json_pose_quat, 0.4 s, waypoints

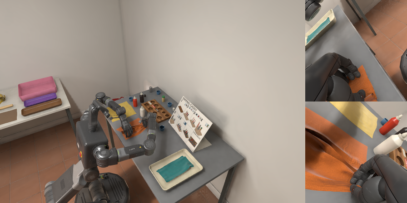R 553 92 14, 0 1 -100, 0 100 1, 0, tips 15 43 122, 20 56 125, 4 56 124, -13 53 122, -28 55 109. L 354 84 15, 0 -3 -100, 0 100 -3, 29, tips 15 -27 123, 21 -69 125, 4 -72 125, -13 -70 122, -28 -71 109. Base. Camera -29 -1149 1281, 39 72 -58, 87 -49 -2
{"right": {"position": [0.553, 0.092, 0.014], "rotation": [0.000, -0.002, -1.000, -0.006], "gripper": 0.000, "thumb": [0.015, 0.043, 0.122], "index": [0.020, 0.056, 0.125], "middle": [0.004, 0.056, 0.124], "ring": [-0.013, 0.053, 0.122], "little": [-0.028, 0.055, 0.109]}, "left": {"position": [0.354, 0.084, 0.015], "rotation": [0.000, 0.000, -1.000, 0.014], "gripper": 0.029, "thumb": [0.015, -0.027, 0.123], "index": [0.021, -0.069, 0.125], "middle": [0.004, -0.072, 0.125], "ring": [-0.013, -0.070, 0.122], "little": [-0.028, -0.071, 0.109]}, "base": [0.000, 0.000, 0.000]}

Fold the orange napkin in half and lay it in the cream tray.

{"right": {"position": [0.554, 0.092, 0.012], "thumb": [0.017, 0.053, 0.118], "index": [0.020, 0.050, 0.122], "middle": [0.004, 0.054, 0.123], "little": [-0.028, 0.054, 0.109]}, "left": {"position": [0.354, 0.080, 0.013], "rotation": [-0.002, 0.000, -1.000, 0.017], "gripper": 0.009, "thumb": [0.016, -0.040, 0.121], "index": [0.021, -0.061, 0.124], "middle": [0.004, -0.066, 0.124], "ring": [-0.013, -0.064, 0.122], "little": [-0.028, -0.067, 0.109]}}
